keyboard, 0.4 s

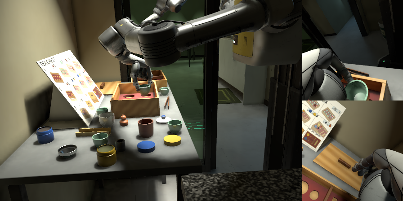R -19 88 1478, 0 100 0, -100 0 -1, 104, tips 9 -10 133, 25 112 135, 7 113 135, -11 113 131. L -42 249 1009, 13 98 -12, -72 1 -70, 29, tips 13 -18 134, 16 -78 136, 7 -48 68, -11 -47 60. Base. Camera 372, -2 30 95, 100 5 0

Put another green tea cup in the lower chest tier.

L> d1 f34 w3 e2 x15
